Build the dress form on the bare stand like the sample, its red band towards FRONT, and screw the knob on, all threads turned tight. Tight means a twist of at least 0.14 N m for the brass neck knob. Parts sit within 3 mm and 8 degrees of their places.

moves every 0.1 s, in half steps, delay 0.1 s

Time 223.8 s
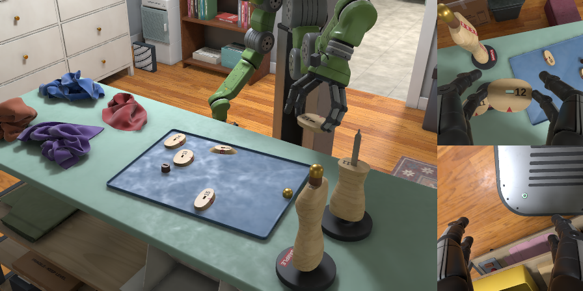C532 R498795711500600500551500414126t518426647i518574647m482574647r482426647e539677745 L553637504463587467432499573091t518553647i518447647m482455648r482545647e571628589

L581462467498480499500
L584476469497480500500
L571494477497482500500
L552510485498486499500
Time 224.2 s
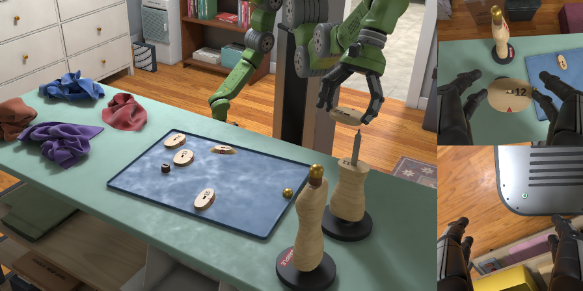C532 R498795711500600500551500414126t518426647i518574647m482574647r482426647e540677745 L571630497468587462422499563091t518553647i518447647m482455648r482545647e578619583

L526518492
L510518497
L502510501
hold
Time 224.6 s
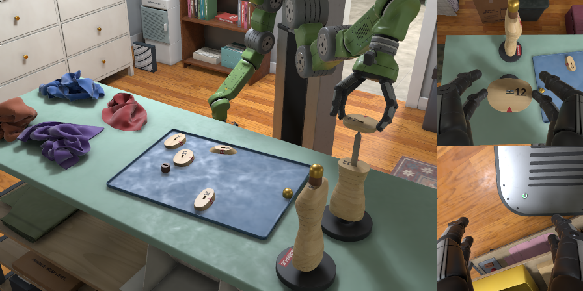C532 R498795711500600500551500414126t518426647i518574647m482574647r482426647e540677745 L577633495470587460419500559091t518553647i518447647m482455648r482545647e581621582

L500498503
L500500503500498500500
hold
hold
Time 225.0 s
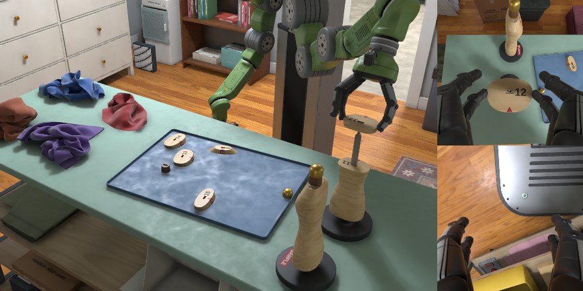C532 R498795711500600500551500414126t518426647i518574647m482574647r482426647e540677745 L577634495471587460419500558091t518553647i518447647m482455648r482545647e581622582

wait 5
L499500504500502500500
L499502504
L500504503
L500504503
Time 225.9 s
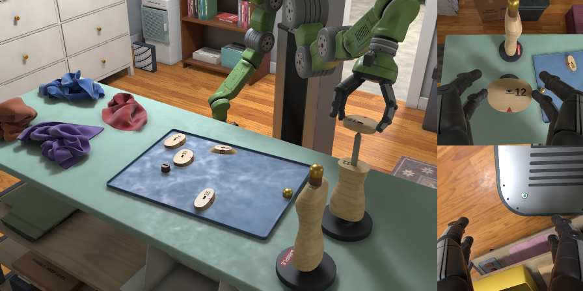C532 R498795711500600500551500414126t518426647i518574647m482574647r482426647e540677745 L577634495471587460419500559091t518553647i518447647m482455648r482545647e581622583

L500504503
hold
L500500503
hold
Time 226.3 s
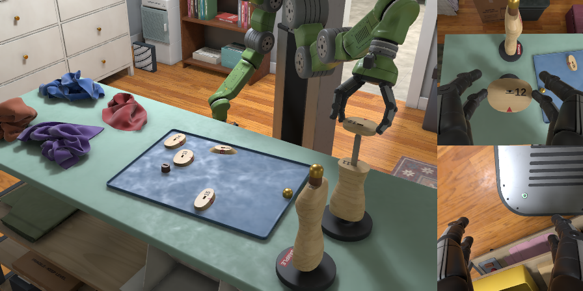C532 R498795711500600500551500414126t518426647i518574647m482574647r482426647e540677745 L577635495471587460419500559091t518553647i518447647m482455648r482545647e581623583

hold
hold
L499502502
L499506502
L499512502
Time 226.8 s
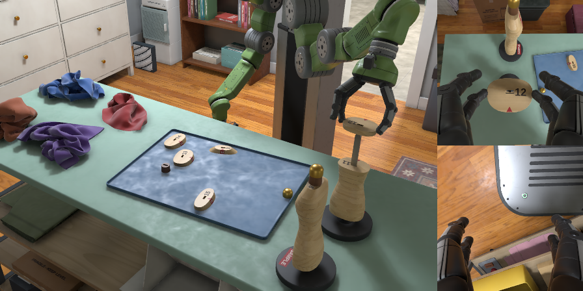C532 R498795711500600500551500414126t518426647i518574647m482574647r482426647e540677745 L577636495471587460419500559091t518553647i518447647m482455648r482545647e581623583

L500514503
L500514503
L500516503
L499522502
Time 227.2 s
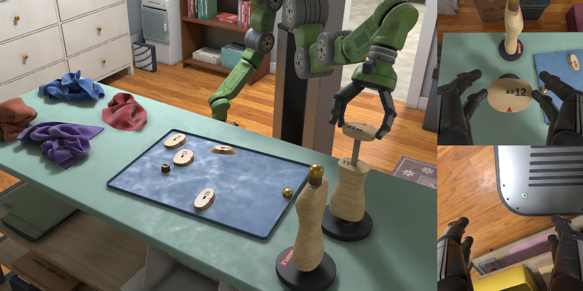C532 R498795711500600500551500414126t518426647i518574647m482574647r482426647e540677745 L577639495471587460419500559091t518553647i518447647m482455648r482545647e581626583

L499532502
L499550504
L499562504
L500560503
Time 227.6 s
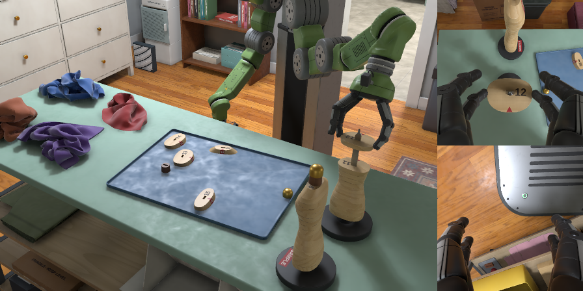C532 R498795711500600500551500414126t518426647i518574647m482574647r482426647e540677745 L577647495471587460419500559091t518553647i518447647m482455648r482545647e580632585

L500550503
L499534502
L499518502
L500506503
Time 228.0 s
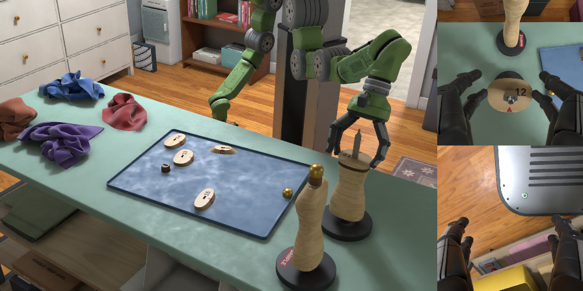C532 R498795711500600500551500414126t518426647i518574647m482574647r482426647e540677745 L577658495470587460419500559091t518553647i518447647m482455648r482545647e580639587

L500502503
hold
hold
hold
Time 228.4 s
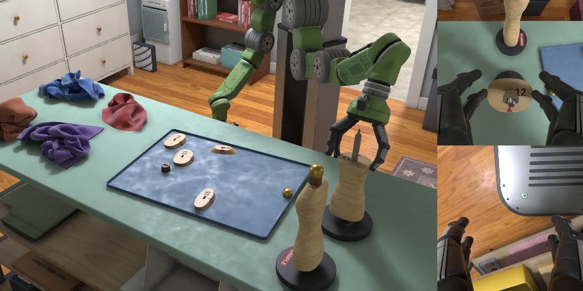C532 R498795711500600500551500414126t518426647i518574647m482574647r482426647e540677745 L577660495471587460419500559091t518554647i518447647m482454648r482546647e580640587

Lm500505500r500495500
Lm500500501r500499500
Lt500501500i500499500m500499500r500501500
Lt500502500i500498500m500499500r500502500
Lt500503500i500497500m500498500r500503500
Lt500504500i500496500m500497500r500503500
Li500496500m500493500r500508500
Lt500501500i500498500m500493499
Lt500499500i500501500r500506499
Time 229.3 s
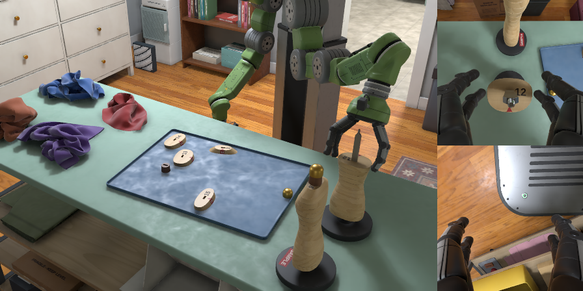C532 R498795711500600500551500414126t518426647i518574647m482574647r482426647e540677745 L577660495471587460419500559100t518558647i518442647m482448648r482552648e580640587

Lm500497499
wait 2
L500498503
L502496504
L507494513
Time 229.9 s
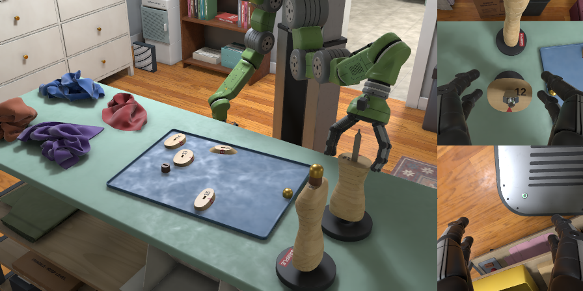C532 R498795711500600500551500414126t518426647i518574647m482574647r482426647e540677745 L577660495471587460419500559097t518557647i518444647m482444647r482556647e580640587

L516490525e506506515
L520476533e509500515
L518456536499504502500
L493448515499512502500
